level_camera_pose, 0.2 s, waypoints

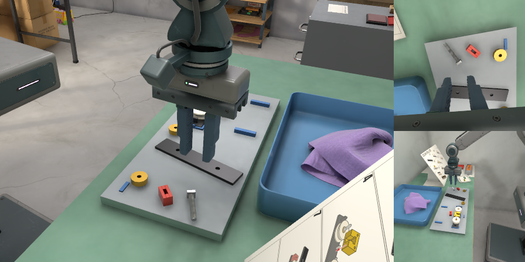R 11 298 414, 0 100 0, -90 0 44, 24. Camera 394, 2 55 84, 100 -3 0
R503574354500600500410500544024

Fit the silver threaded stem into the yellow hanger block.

R502580346500600500400500508024
